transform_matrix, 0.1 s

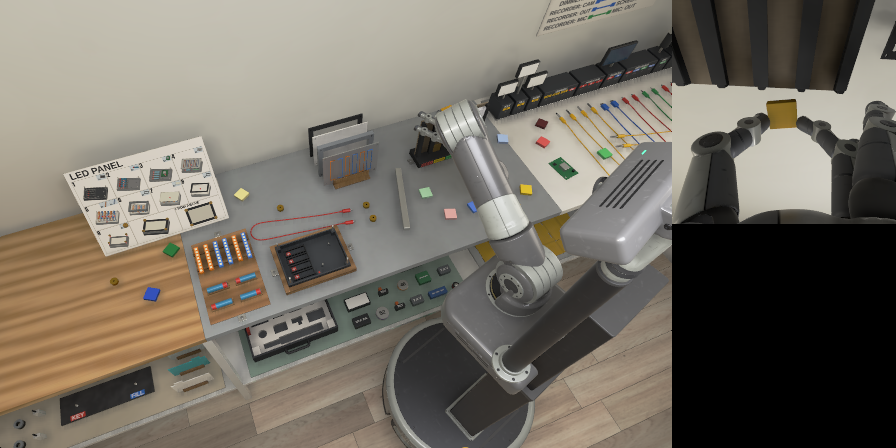R 625 -333 239, 96 -29 5, 29 96 0, 35, tips 0 -31 176, 30 111 168, 0 27 178, -30 106 171. Base. Camera -49 676 1334, 43 -33 -84, -62 -79 0
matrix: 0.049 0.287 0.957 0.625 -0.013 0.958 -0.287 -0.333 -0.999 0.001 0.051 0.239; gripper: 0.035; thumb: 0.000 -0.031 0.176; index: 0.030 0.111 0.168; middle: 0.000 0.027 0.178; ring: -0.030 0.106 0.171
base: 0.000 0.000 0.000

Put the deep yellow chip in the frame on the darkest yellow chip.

matrix: 0.050 0.287 0.957 0.627 -0.026 0.958 -0.286 -0.334 -0.998 -0.010 0.056 0.237; gripper: 0.021; thumb: 0.000 -0.026 0.175; index: 0.030 0.112 0.168; middle: 0.000 0.020 0.176
